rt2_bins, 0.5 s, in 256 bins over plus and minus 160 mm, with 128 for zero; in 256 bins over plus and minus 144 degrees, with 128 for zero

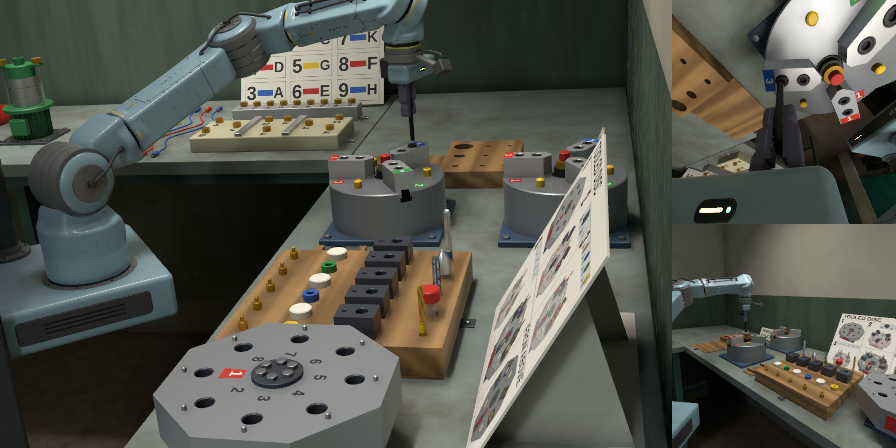R 656 -121 198, 0 1 -100, -86 -51 -1, 7. Base. Camera -163 -1643 622, 37 86 -35, 90 -42 -9

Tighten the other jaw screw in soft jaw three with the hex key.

0 128 124 128 128 128 180 255 128 128 128
